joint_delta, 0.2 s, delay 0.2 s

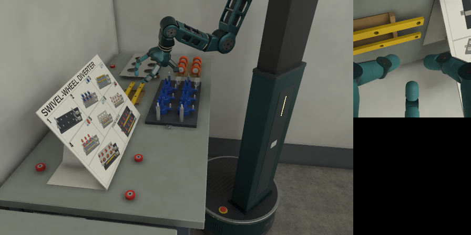R joints -74 14 103 -22 -111 -26, 256 440 136, 26 62 -74, -24 78 57, 36, tips 0 -27 152, 22 13 153, -23 13 152. Torso joints 811. Base. Camera -655 1026 632, 64 -54 -55, -65 -76 1

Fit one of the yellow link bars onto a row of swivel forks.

R487571402338504218501t500500500i500500500m500500500 B500500500
